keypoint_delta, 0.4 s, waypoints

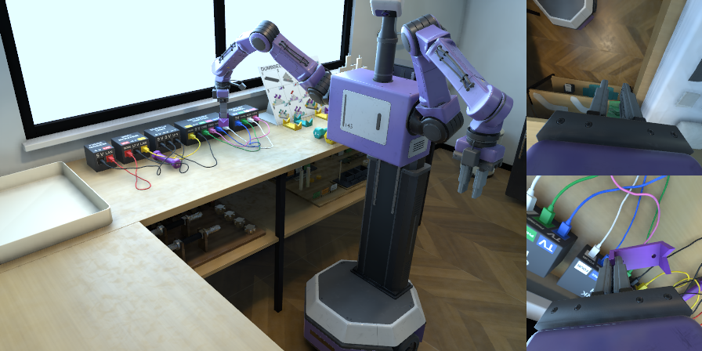R -174 678 1959, 0 100 -1, 4 -1 -100, 7. L 499 525 975, 0 100 0, 64 0 -77, 24. Base. Camera 801, 0 45 89, 100 0 0

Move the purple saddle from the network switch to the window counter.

R560515445492499490514499513 L500500499501500501501500501
